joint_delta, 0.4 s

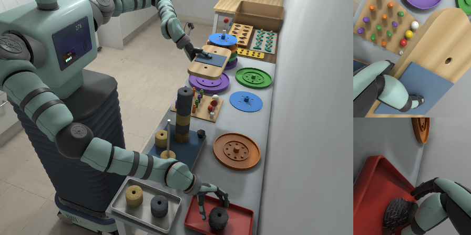R joints 62 33 -75 46 45 -20 -1, 693 -241 45, 50 -41 -76, 63 77 0, 71, tips 12 -3 105, 17 81 105, 3 81 105. L joints 58 81 -61 129 51 -63 -90, 525 259 295, 99 -16 0, 0 0 100, 15, tips 12 -25 104, 18 -53 105, 4 -53 105. Torso joints 316. Base. Camera 672 -655 787, -21 71 -67, 95 32 4

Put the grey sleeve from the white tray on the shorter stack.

R414648584840401348623501t501500500i500501500m500501500 L501500500501501498501485t501486496i499511497m500507497 B500500500
